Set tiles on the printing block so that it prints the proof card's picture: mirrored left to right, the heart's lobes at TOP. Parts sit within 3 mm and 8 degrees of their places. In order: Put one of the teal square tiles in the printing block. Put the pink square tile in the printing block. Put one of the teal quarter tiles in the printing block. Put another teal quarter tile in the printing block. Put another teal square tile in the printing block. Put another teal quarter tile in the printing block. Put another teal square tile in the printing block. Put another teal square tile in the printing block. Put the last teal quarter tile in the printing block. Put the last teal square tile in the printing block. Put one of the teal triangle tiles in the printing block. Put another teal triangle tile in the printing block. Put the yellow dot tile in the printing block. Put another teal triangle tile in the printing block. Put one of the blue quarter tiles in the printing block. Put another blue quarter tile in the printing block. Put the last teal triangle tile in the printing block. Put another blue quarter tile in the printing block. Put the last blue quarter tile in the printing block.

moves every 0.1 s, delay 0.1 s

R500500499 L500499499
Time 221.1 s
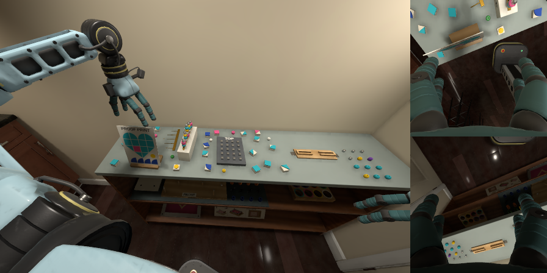C543 R611592278500600500411500545112t519434631i519566631m481566631r481434631e621551203 L437567355500600500589500455112t519566631i519434631m481434631r481566631e392527295 E526543

B503502505
B511506517
L499500500 B521512533
B530518549
B537523561
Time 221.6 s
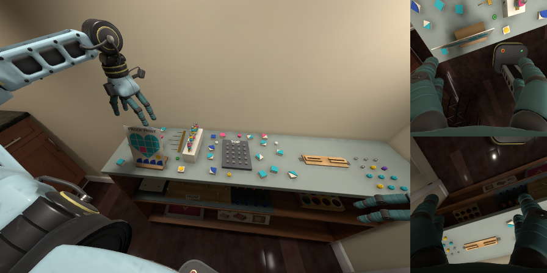C542 R611592278500600501411499545112t519434631i519566631m481566631r481434631e620551201 L437566355500600500589501455112t519566631i519434631m481434631r481566631e393527297 E526543

L497503504 B542526569
B544528572
B543527570
B539524564
B532520553
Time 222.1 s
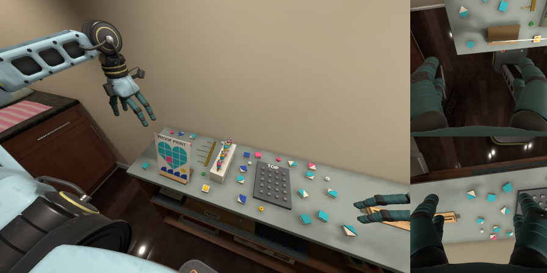C543 R611592277500600500411500545112t519434631i519566631m481566631r481434631e620551197 L437567355500600500589500455112t519566631i519434631m481434631r481566631e393527294 E526543

B524515540
B514508523
hold
hold
hold
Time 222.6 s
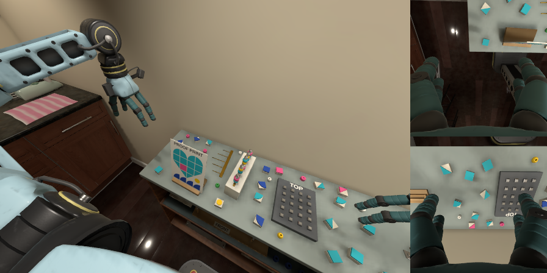C543 R611592277500600500411500545112t519434631i519566631m481566631r481434631e622551201 L437567354500600500590500455112t519566631i519434631m481434631r481566631e392527294 E526543

hold
hold
hold
hold
hold
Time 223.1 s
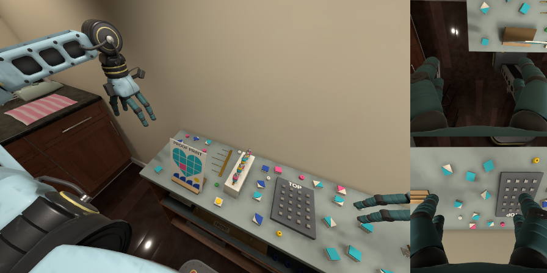C543 R611592278500600500411500545112t519434631i519566631m481566631r481434631e621551203 L437567355500600500589500455112t519566631i519434631m481434631r481566631e392527295 E526543

hold
hold
hold
hold
hold
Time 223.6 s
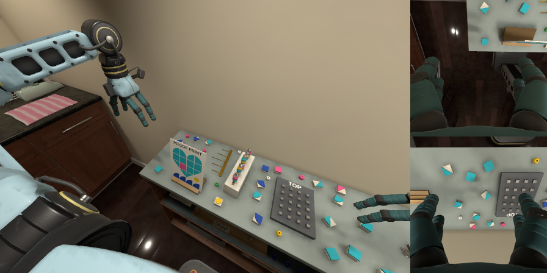C543 R611592278500600500411500545112t519434631i519566631m481566631r481434631e621551203 L437567355500600500589500455112t519566631i519434631m481434631r481566631e392527295 E526543

hold
E493503
E471513
E439527
E411540
E400545
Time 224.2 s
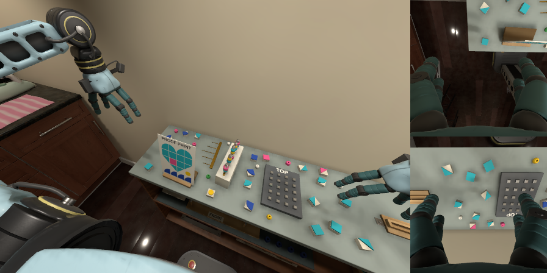C546 R604591294500600500405500532112t519434631i519566631m481566631r481434631e624550221 L421566346500600500595500468112t519566631i519434631m481434631r481566631e384526281 E518547

E412540
E441526
hold
hold
hold
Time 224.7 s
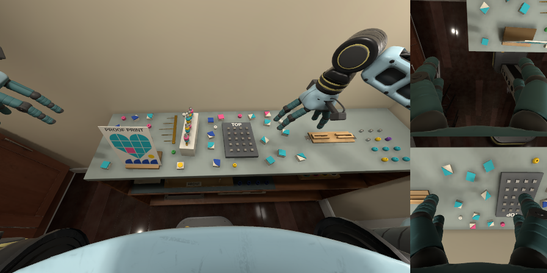C556 R575588330500600500400500496112t519434631i519566631m481566631r481434631e620547270 L386563314500600500600500504112t519566631i519434631m481434631r481566631e375524240 E498556

hold
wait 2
R501501499499501500500t500506500i500494500m500494500r500506500 L501500500501501500500t500494500i500506500m500506500r500494500
R501503498498501500500t500512500i500488500m500488500r500512500 L501499501502501500500t500488500i500512500m500512500r500488500
R502506497496502500500t500512500 L502499503504503500500t500488500i500512500m500512500r500488500
R503509496494504500500t500511500i500489500m500489500r500511500 L503498505506504500500t500489500i500511500m500511500r500489500
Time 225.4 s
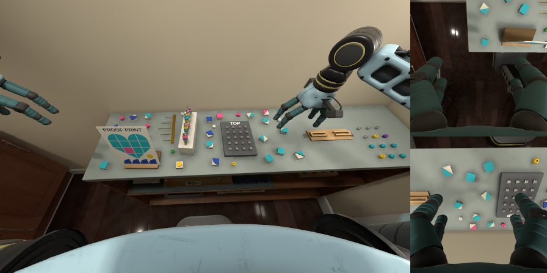C556 R575589331500600499400500496099t519443631i519558632m481558632r481442632e620547271 L385563314500600501600500504100t519557631i519442631m481442631r481558631e375524239 E497556

R504512495491505500500t500511500i500489500m500489500r500511500 L504497507509505500500t500489500i500511500m500511500r500489500
R505516494489507500500t500511500i500489500m500489500r500511500 L505497508510506500500t500489500i500511500m500511500r500489500
R505518494488507500500t500511500i500489500m500489500r500511500 L506498510511507500500t500489500i500511500m500511500r500489500
R505520494487507500500t500511500i500490500m500490500r500510500 L506499510512507500500t500489500i500511500m500511500r500489500
R505521494488507500500t500511500i500489500m500489500r500511500 L506501510512508499500t500489500i500511500m500511500r500489500
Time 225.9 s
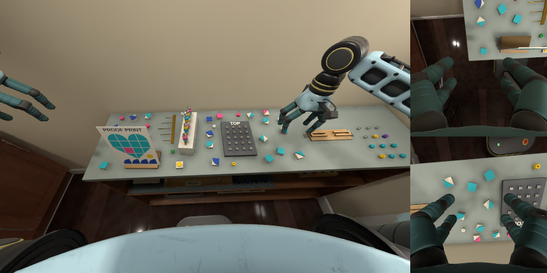C556 R576594329499599486400500503067t519459631i519543632m481543632r481457632e619549273 L387563317501599512600500497067t519541631i519457631m481457631r481543631e373527238 E497556

R505522494488507501500t500512500i500489500m500489500r500511500 L506502510512508499500t500488500i500511500m500511500r500489500
R505522494489506501500t500505500i500489500m500489500r500511500 L505503511512508499500t500495500i500512500m500512500r500488500e495523498
R505523495490506501500t500506499i500495499m500495499r500505499 L506505511512507499500t500494500i500505500m500505500r500495500
R505524495490506501500i500494499m500494499r500506499 L506507511512507499500i500506500m500506500r500494500
R505524495491506501500t500505499i500494499m500494499r500506499 L506508510512507498500t500491498i500511497m500511497r500489497
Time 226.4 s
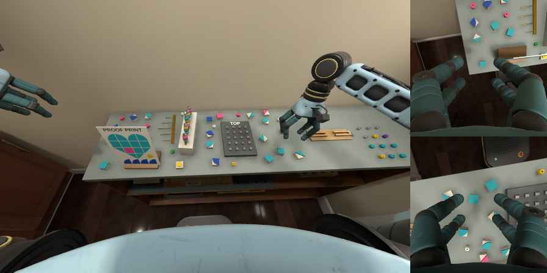C556 R578603327496596471401500512041t519472631i519530631m481530631r481470631e618551275 L389564322504596527599500487041t519528631i519471632m481471632r481529632e371536237 E497556

R505524495491505501500t500512497i500481495m500481495r500519495 L505509509512507498500t500498499i500502499m500502499r500498499
R505524495491505501500t500504500i500494499m500494499r500506499 L505510508511507498500t500501500i500501500m500501500r500499500
R505524496491505502500t500497501i500503501m500503501r500497501 L504512508511507498500i500497501m500497501r500503501
R504525496492505502500 L504513509511507497500
R504525496492505502500 L503514509510507497500
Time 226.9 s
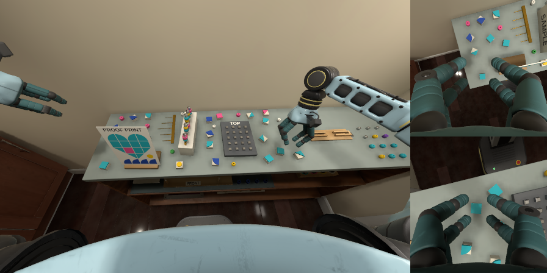C556 R580612325492591460402500519029t519477631i519522630m481522630r481478630e616554278 L391568327509591541597500477035t519526631i519474631m481474631r481526631e372533231 E497556

R503525496493504501500 L504515508510506497500
R503522497494504501500 L503515506508505498500
R502519497 L502514504506503499500
R502514498498502501500 L501511502504502499500
R502511498 L501508500
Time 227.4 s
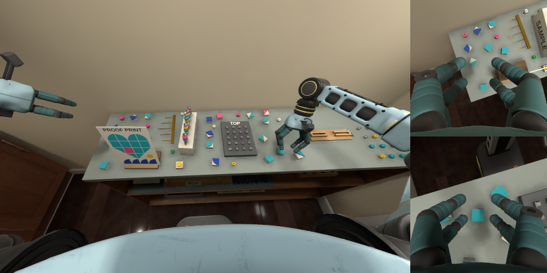C556 R580621324488587452403500524035t519474631i519526631m481526631r481474631e614558280 L392573330515586549596500471036t519526631i519474631m481474631r481526631e373532227 E497556

R501507499499501500500 L501505499
hold
R500501499500500500500
hold
R500499499
hold
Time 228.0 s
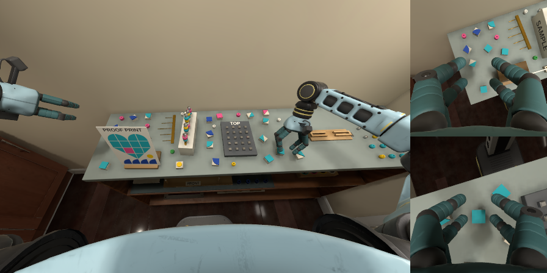C556 R581623324487587452403500525035t519474631i519526631m481526631r481474631e614559280 L393575330516585551595500470036t519526631i519474631m481474631r481526631e373531226 E497556

hold
hold
hold
L500499498
R500499498
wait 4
R501505499
R501511500
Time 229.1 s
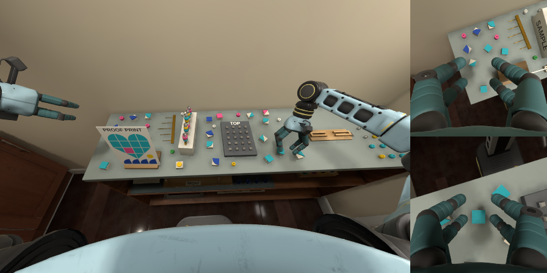C556 R581623324487587452403500525035t519474631i519526631m481526631r481474631e614559280 L392575330516585551595500470036t519526631i519474631m481474631r481526631e373531226 E497556

R501519500
R500525499e495506506
R500526499e495505506
R500523499
R500515499
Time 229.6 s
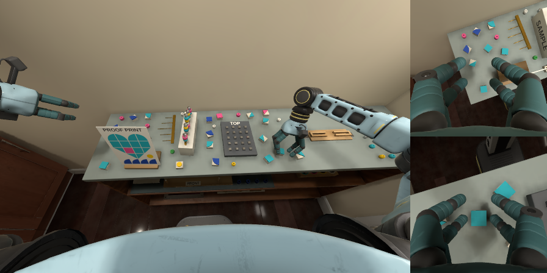C556 R581630324487586451403500525035t519474631i519526631m481526631r481474631e613560281 L392575330516585551595500470036t519526631i519474631m481474631r481526631e373531226 E497556

hold
hold
R501501499
hold
hold
Rt500505500i500495500m500495500r500505500
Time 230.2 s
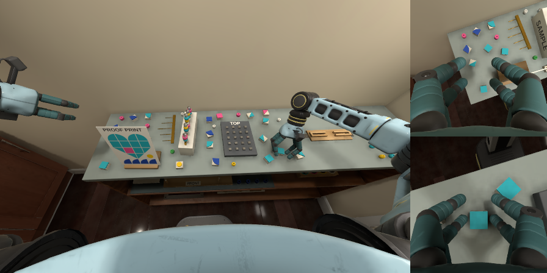C556 R581634324487587452403500525035t519474631i519526631m481526631r481474631e612561282 L392575330516585551595500470036t519526631i519474631m481474631r481526631e373531226 E497556

Rt500507498i500489497m500489497r500511497
Rt500504500i500496500m500496500r500504500
Rt500509498i500486496m500486496r500514496
R500498499t500517494i500475489m500473488r500527488
R500492499t500519492i500472486m500469485r500531485
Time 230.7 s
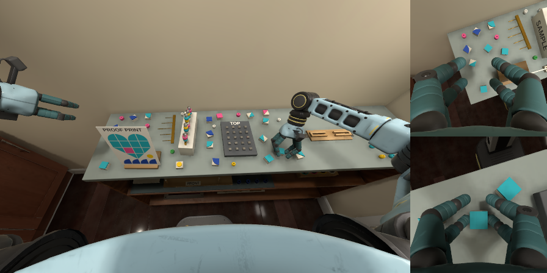C556 R581634324487587452403500525015t519483630i519515629m481520631r481480630e612561282 L392575330516585551595500470036t519526631i519474631m481474631r481526631e373531226 E497556

R499483499t500492503i500511504m500501501r500499501
R497471501500502500500m500502501r500498501
R492461503500506500500
R479458511500518500500
R464461520500530500500t500499500
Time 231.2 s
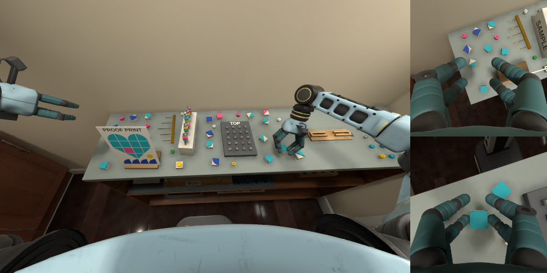C556 R579625324486587453404500528023t519480631i519519631m481522631r481478631e613559281 L392575330516585551595500470036t519526631i519474631m481474631r481526631e373531226 E497556

R452470527500540500500
R446477531499546501500m500499500r500501500
R443484533499548501500
R442489533500550501500e492500511
R441495534500550501500m500498500r500502500e492500510
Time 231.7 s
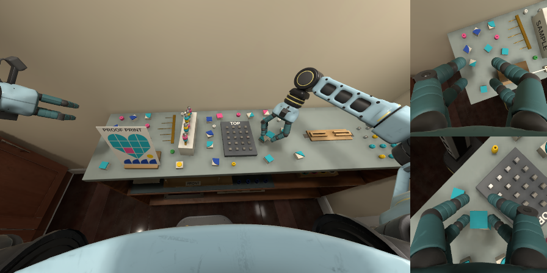C556 R561615335464587466431501573025t519479631i519521631m481522631r481478631e611558284 L392575330516585551595500470036t519526631i519474631m481474631r481526631e373531226 E497556

R443499534501550501500
R448505531501545502500
R457510526501538502500
R468514519501528501500m500498499r500502499
R479516512501519501500
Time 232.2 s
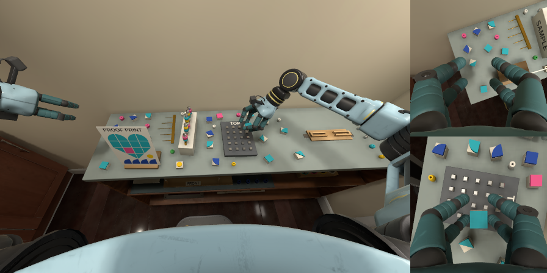C556 R541616348451587491483500599025t519479631i519521631m481522632r481478632e608559288 L392575330516585551595500470036t519526631i519474631m481474631r481526631e373531226 E497556

R488513507501511501500
Rm500498499r500502499
hold
R500501499500501500500
hold
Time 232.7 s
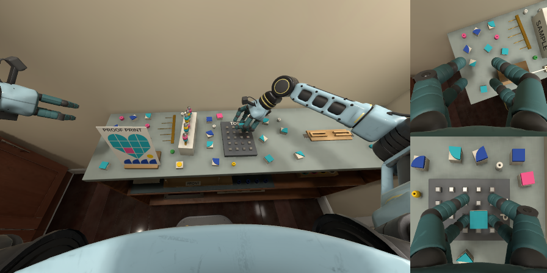C556 R536620351450586498496500600025t519479631i519521631m481521631r481479631e607561289 L392575330516585551595500470036t519526631i519474631m481474631r481526631e373531226 E497556

R501500499m500497500r500503500
R501500499 L501499499
R501501499
R501505499m500497499r500503499
R502511499
R501514499
R501515499
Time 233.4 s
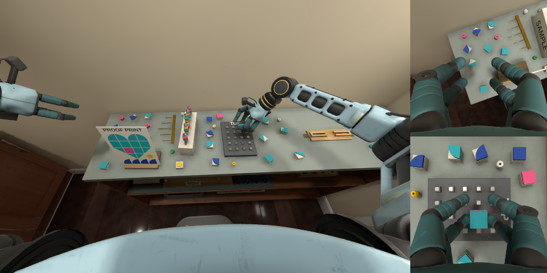C556 R537621351450587498496500600025t519479631i519521631m481521631r481479631e606561289 L393575330516585551595500470036t519526631i519474631m481474631r481526631e373531226 E497556

R500512499
R500510499
R501510499
R501509499
R501507499
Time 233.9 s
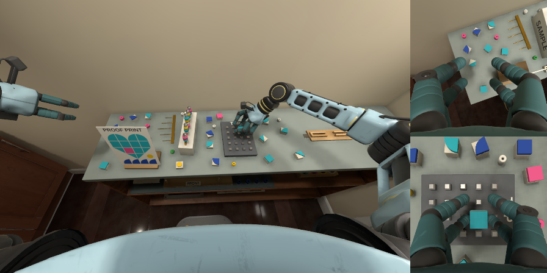C556 R537626351450587498496500600025t519479631i519521631m481521631r481479631e606563289 L393575330516585551595500470036t519526631i519474631m481474631r481526631e373531226 E497556

hold
hold
hold
hold
Rt500495500i500505500m500502499r500498499
Rm500503499r500497499
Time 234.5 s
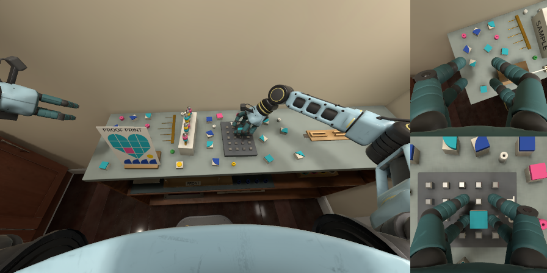C556 R537628351450587498496500600025t519479631i519521631m481521631r481479631e605564289 L393575330516585551595500470036t519526631i519474631m481474631r481526631e373531226 E497556

Rm500503500r500496500
Rt500498500m500503500
R500498499m500503501r500497501
R500492499m500504501r500496501
R500484500500501500500
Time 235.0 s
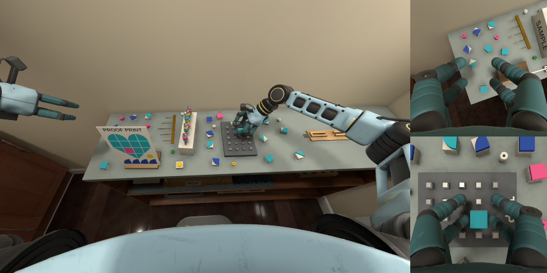C556 R537628351450587498496500600035t519474631i519526631m481524631r481476631e605564289 L393575330516585551595500470036t519526631i519474631m481474631r481526631e373531226 E497556

R498474503500505500500
R495467507500511500500m500501500r500499500e503485501
R487469516500524500500r500501500
R481476525500536500500m500499500r500501500
R476485532500546500500
